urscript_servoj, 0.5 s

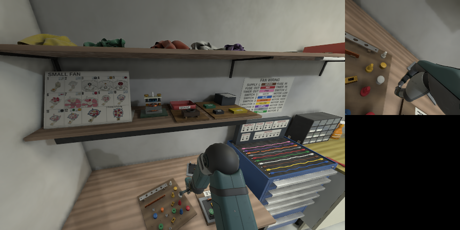R joints -3 38 123 -19 0, 559 40 81, 0 0 -100, 100 5 0, 1, tips 15 35 124, 16 58 125, 6 44 69. Torso joints 704. Base. Camera 32 169 872, 92 -4 -39, -4 -100 0
servoj([-0.0487, 0.6607, 2.1548, -0.3233, 0.0034])
rq_move(253)
set_thumb([0.015, 0.035, 0.124])
set_index([0.016, 0.058, 0.125])
set_middle([0.006, 0.044, 0.069])
set_torso([0.704])
set_base([0.000, 0.000, 0.0000])

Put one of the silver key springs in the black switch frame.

servoj([0.1027, 0.7755, 1.8182, -0.1085, 0.0030])
rq_move(255)
set_thumb([0.016, 0.042, 0.122])
set_index([0.017, 0.052, 0.123])
set_middle([0.006, 0.044, 0.066])
set_base([0.000, 0.000, -0.0002])
